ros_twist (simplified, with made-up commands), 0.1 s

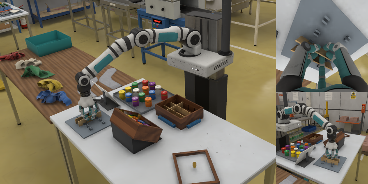R 759 -184 44, 0 0 -100, 93 -37 0, 26, tips 0 -21 147, 19 -6 147, 12 17 146, -12 17 146, -19 -7 147. Base. Camera 1522 1267 1044, -55 -69 -48, -75 66 -10

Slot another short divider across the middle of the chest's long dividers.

twist: {linear: {x: 0.000, y: 0.000, z: 0.000}, angular: {x: 0.00, y: 0.00, z: 0.00}}
gripper: {position: 0.017}
thumb: {thumb_x: 0.000, thumb_y: 0.000, thumb_z: 0.000}
index: {index_x: 0.000, index_y: 0.000, index_z: 0.000}
middle: {middle_x: 0.000, middle_y: 0.000, middle_z: 0.000}
ring: {ring_x: 0.000, ring_y: 0.000, ring_z: 0.000}
little: {little_x: 0.000, little_y: 0.000, little_z: 0.000}
cmd_vel: {linear: {x: 0.000, y: 0.000}, angular: {z: 0.00}}
